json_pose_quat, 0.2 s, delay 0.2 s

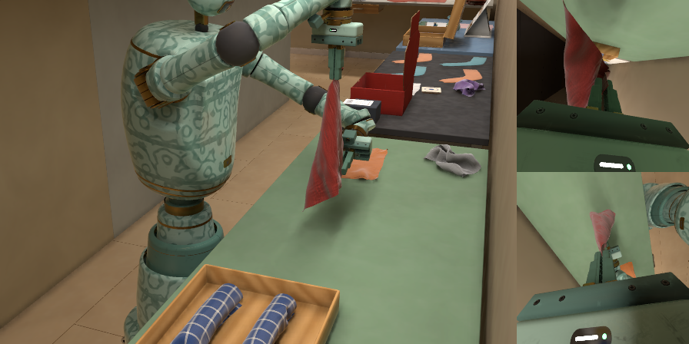R 503 -144 1203, 1 0 -100, -98 17 -1, 2. L 525 -125 955, -2 -95 -30, 100 -2 1, 6. Base. Camera 805 -1503 1512, -32 87 -38, 94 34 0
{"right": {"position": [0.503, -0.144, 1.203], "rotation": [0.003, -0.643, 0.766, -0.004], "gripper": 0.002}, "left": {"position": [0.525, -0.125, 0.955], "rotation": [0.415, 0.577, 0.564, -0.420], "gripper": 0.006}, "base": [0.000, 0.000, 0.000]}

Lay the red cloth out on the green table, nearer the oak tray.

{"right": {"position": [0.503, -0.144, 1.202], "rotation": [0.003, -0.646, 0.763, -0.003]}, "left": {"position": [0.524, -0.121, 0.956], "rotation": [0.412, 0.579, 0.566, -0.418], "gripper": 0.001}}
